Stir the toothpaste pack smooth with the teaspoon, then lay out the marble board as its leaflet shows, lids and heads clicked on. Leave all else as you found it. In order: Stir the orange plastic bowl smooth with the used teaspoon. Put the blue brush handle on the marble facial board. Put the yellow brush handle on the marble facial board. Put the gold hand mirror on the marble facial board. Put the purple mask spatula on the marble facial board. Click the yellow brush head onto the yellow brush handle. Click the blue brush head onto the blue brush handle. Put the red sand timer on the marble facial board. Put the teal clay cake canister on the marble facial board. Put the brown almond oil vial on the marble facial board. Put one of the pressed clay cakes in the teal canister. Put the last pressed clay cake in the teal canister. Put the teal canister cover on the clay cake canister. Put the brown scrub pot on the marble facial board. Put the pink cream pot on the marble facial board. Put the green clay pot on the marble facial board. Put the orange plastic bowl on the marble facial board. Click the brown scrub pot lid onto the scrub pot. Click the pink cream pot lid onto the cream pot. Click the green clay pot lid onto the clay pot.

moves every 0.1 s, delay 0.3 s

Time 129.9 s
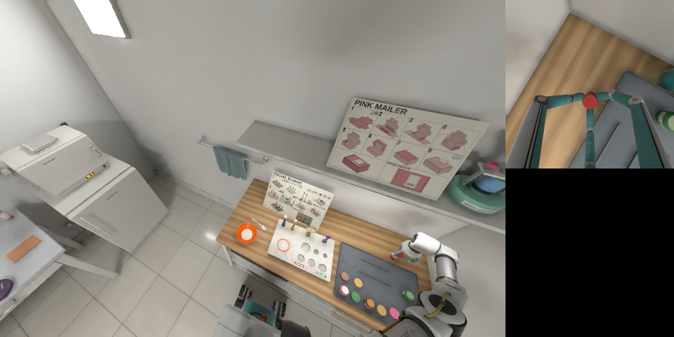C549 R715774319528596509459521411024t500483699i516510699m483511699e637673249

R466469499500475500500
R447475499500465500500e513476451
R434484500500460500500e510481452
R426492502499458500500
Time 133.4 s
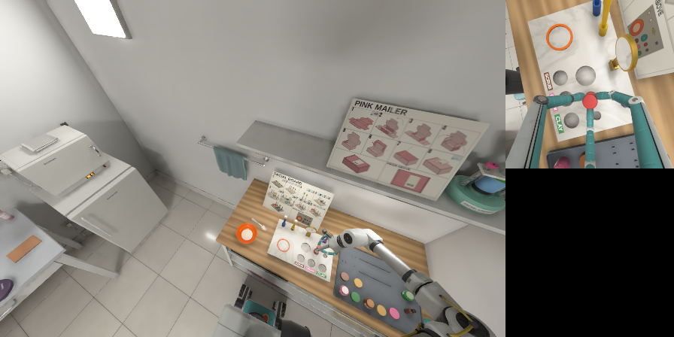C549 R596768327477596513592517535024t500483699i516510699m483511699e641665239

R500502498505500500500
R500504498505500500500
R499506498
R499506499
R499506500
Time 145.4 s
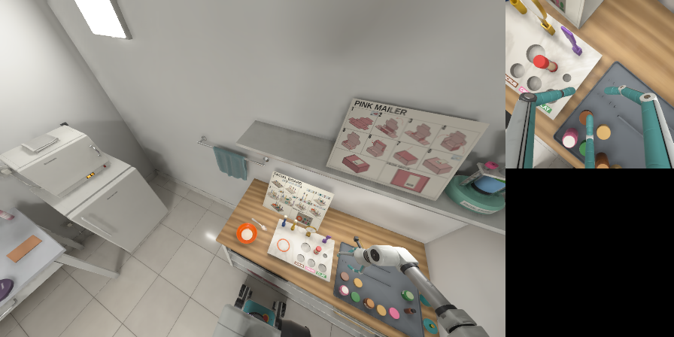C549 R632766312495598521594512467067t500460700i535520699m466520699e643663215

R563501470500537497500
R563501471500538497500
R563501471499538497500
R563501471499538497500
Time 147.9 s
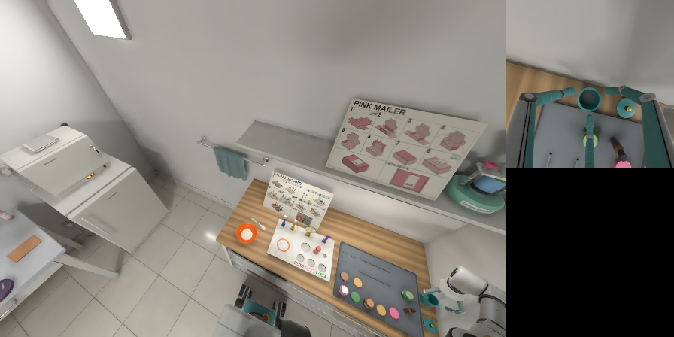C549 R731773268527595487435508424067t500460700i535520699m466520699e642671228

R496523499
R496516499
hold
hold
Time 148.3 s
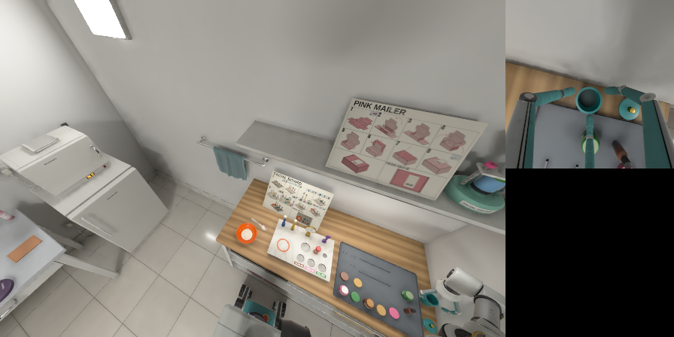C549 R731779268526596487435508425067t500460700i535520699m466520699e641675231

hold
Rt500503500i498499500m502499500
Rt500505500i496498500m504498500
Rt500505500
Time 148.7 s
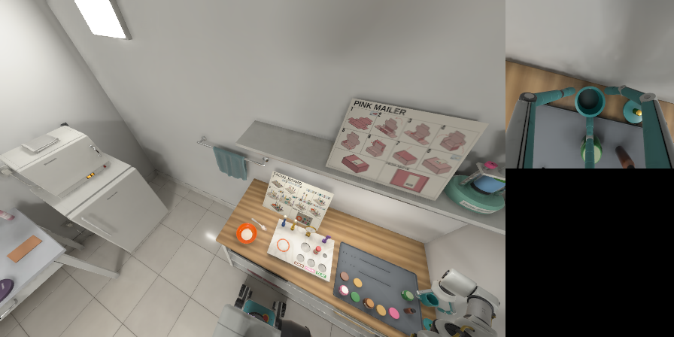C549 R730784268526596487435508425067t500460700i535520699m466520699e640678233

Rt500505500i496498500m504498500
Rt500505500i496498500m504497500
Rt500501500i496498500m500499500
Rt500502499i498498499m503498499
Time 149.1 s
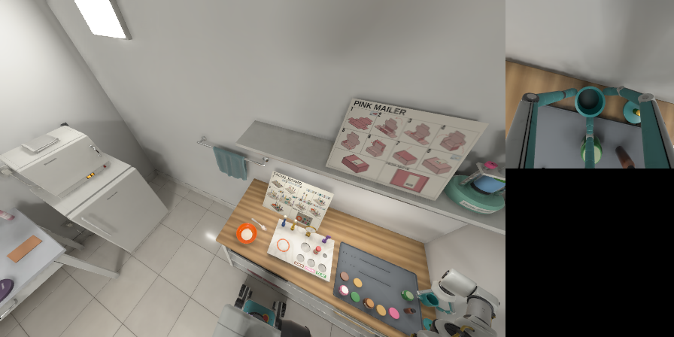C549 R731784268527596487435508425058t500465700i531518699m469518699e640678233

Rt500508498i491494498m510494498
Rt500514497i485491496m517491496
Rt500515497i483490496m518489496
Ri483490496
hold
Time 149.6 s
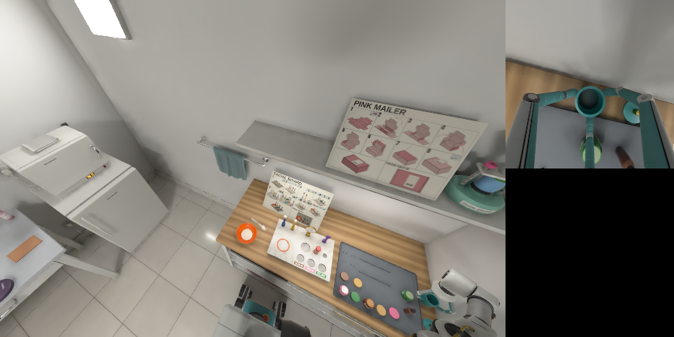C549 R731784267526596487435508425055t500467699i530517699m470517699e640678233

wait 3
R495496498
R494496498
hold
hold
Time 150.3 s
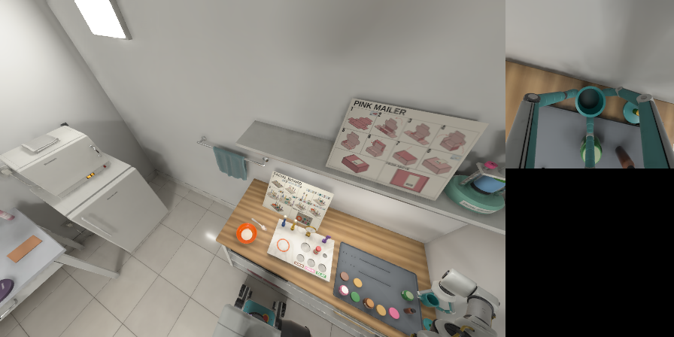C549 R731784267526596487435508425053t500468699i529517699m471517699e640678233

hold
hold
R497489499
R496479500
R492461501500499500500
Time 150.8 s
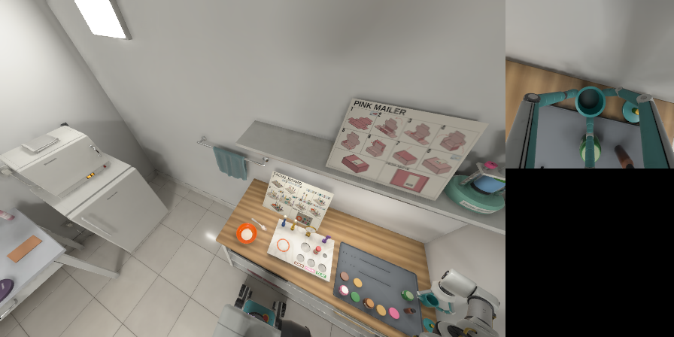C549 R730783267527595487435508425053t500468699i529517699m471517699e640677231

R486446504500497500500
R478434507500496500500
R471429510500495500500
R466429512500495500500
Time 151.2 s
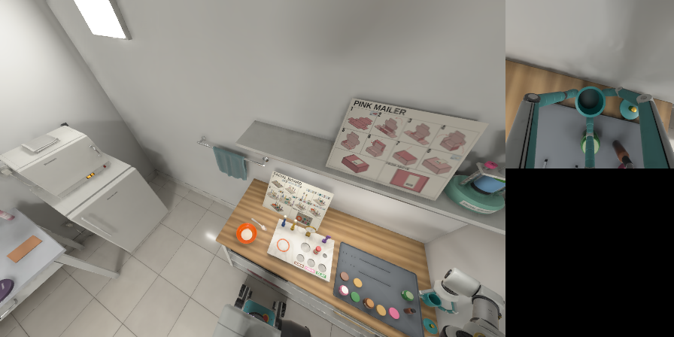C549 R729777267527595487435508424053t500468699i529517699m471517699e641674229

R463431514500494501500
R456439517499494501500
R448449521499494501500i484489496m517490495
R439464525499495500500
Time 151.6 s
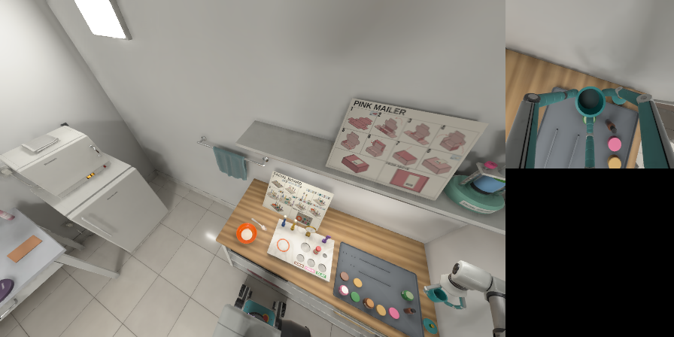C549 R721756271528595489439508421053t500468699i529517699m471517699e642662216

R433478528500495500500
R429489530500494500500
R428495531500494501500
R427498531499494501500
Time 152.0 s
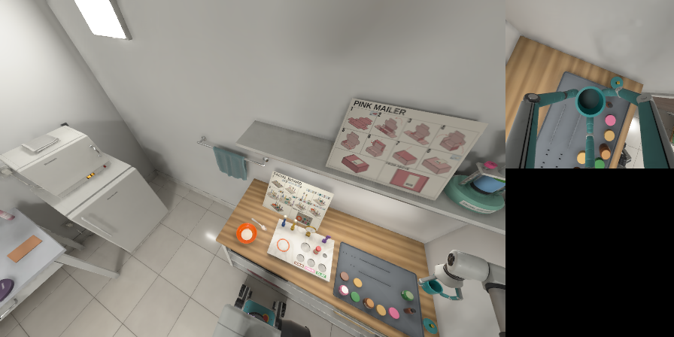C549 R706741278528595490444508417053t500468699i529517699m471517699e642658208

R427499531500494501500
R427499531500494501500
R427498530500495501500
R427498530500495501500
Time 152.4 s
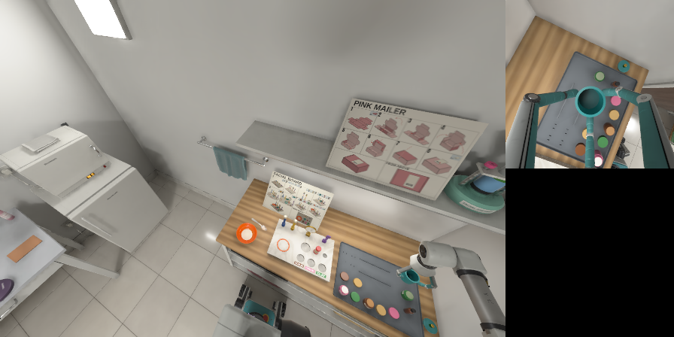C549 R684740288529595492450508414053t500468699i529517699m471517699e642658207

R427498531500494501500
R427499531500494501500
R427498531500494500500
R427498530500494500500
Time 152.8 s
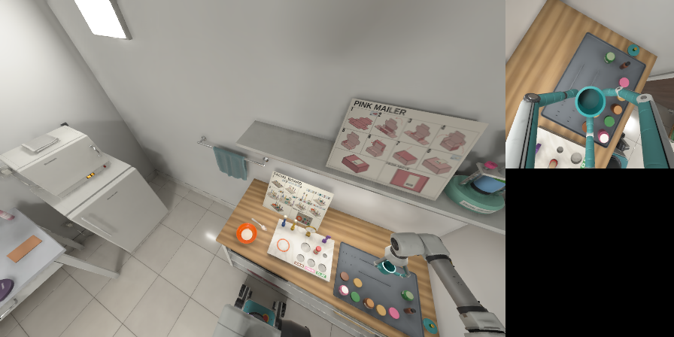C549 R662740298529596493455507411053t500468699i529517699m471517699e642658213

R428499530500494500500
R428498531500494501500
R428498531500495501500
R427499531500494501500
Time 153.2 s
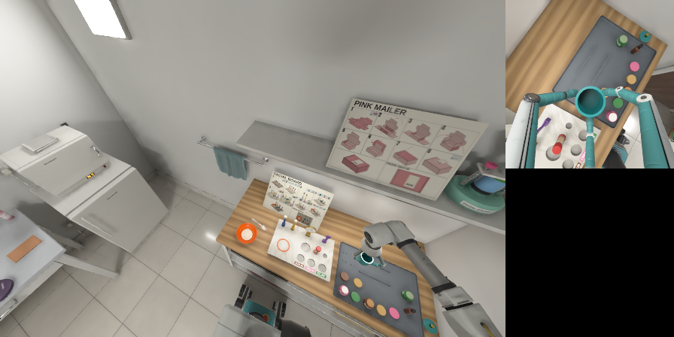C549 R639740308529595495461507408053t500468699i529517699m471517699e643657225

R427500530500494501500
R428503530500494501500
R430509529500494500500
R436524526500494500500
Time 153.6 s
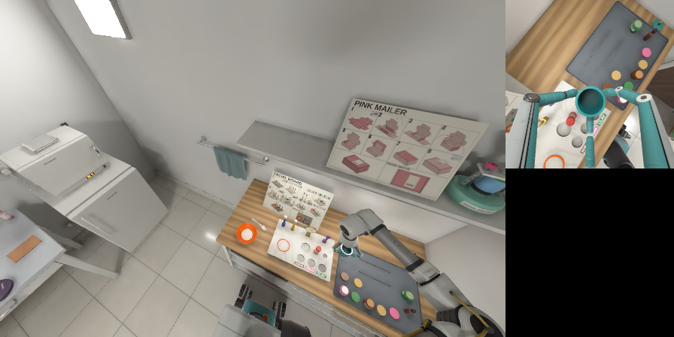C549 R617740318529596497467507406053t500468699i529517699m471517699e640658242

R443538524500494500500
R453553519500495501500e472488551
R460561516500494501500
R469563513501495500500
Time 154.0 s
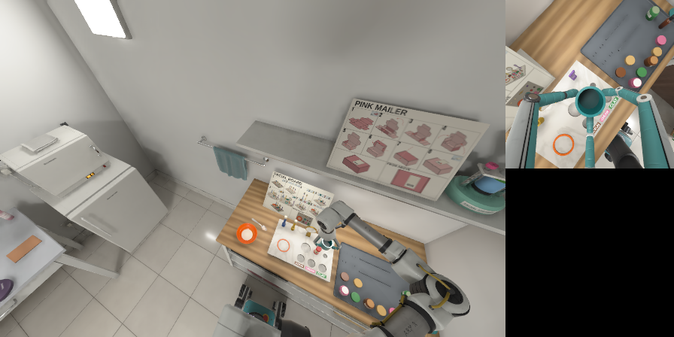C549 R597744327529596499473507404053t500468699i529517699m471517699e634660260

R475563509501495500500e478522529
R483553506501496500500e485524519
R490540503
R495522500
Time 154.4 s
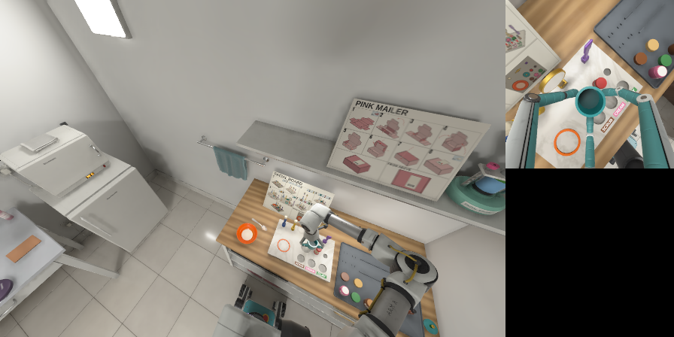C549 R585763332529596500479506402053t500468699i529517699m471517699e626659276

R498510499i483489495m516489495
hold
R498500499
hold
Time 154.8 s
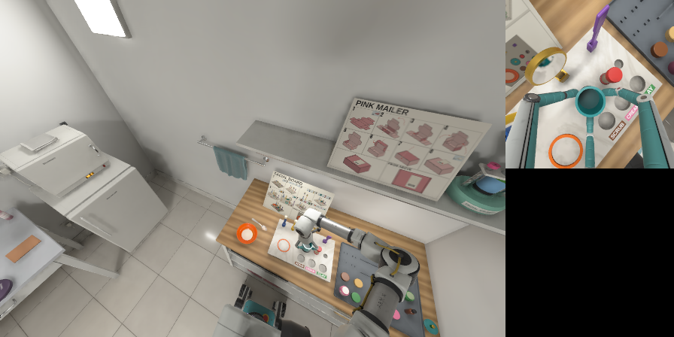C549 R582775333529596501481507402053t500468699i529517699m471517699e621665281

hold
hold
hold
R499499500
R500500500
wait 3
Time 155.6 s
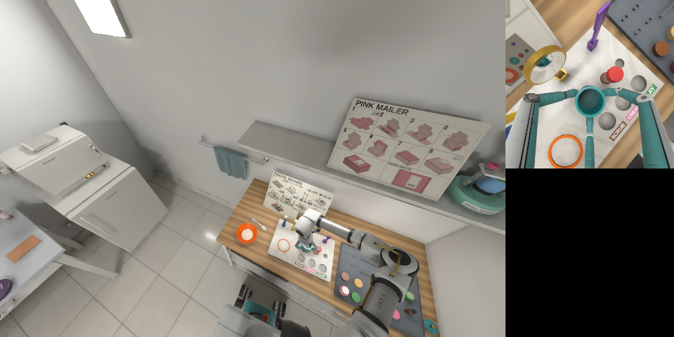C549 R581776333529596501482507402053t500468699i529517699m471517699e621666281

hold
R500500498
R501502497500499501500
R502504497
R501505498
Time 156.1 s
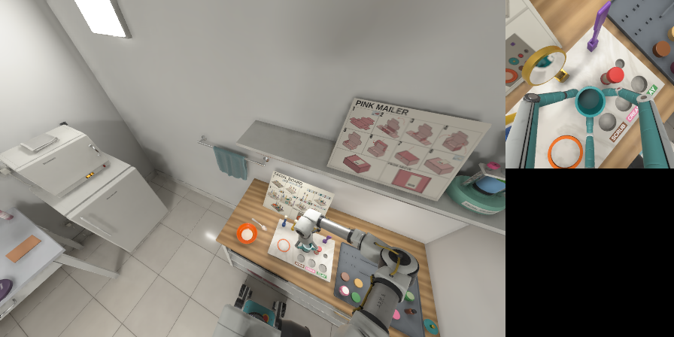C549 R582776333529596501482507402053t500468699i529517699m471517699e621666281

R500506499
R499506499
R499506499i484488495m517489495
R499506499
